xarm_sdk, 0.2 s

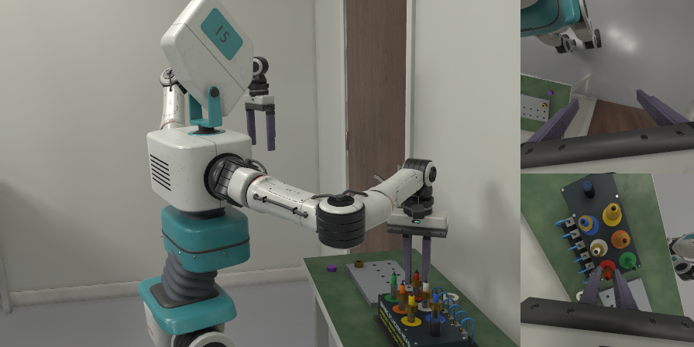R 397 -442 110, 0 0 -100, -62 78 0, 26. L 360 255 343, 0 0 -100, 0 100 0, 128. Base. Camera -417 -1294 652, 43 87 -23, 89 -45 -5
right.set_servo_cartesian([396.8, -442.4, 109.9, 180.0, 0.1, -141.5])
right.set_gripper_position(170)
left.set_servo_cartesian([359.7, 255.2, 343.3, -179.9, 0.1, -179.9])
left.set_gripper_position(850)
base.move(0.0, 0.0, 0.0)

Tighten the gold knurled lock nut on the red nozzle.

right.set_servo_cartesian([397.1, -443.6, 110.0, 180.0, 0.1, -142.4])
right.set_gripper_position(236)
left.set_servo_cartesian([359.7, 254.9, 343.3, -180.0, 0.1, -179.9])
base.move(-0.1, 0.0, 0.0)
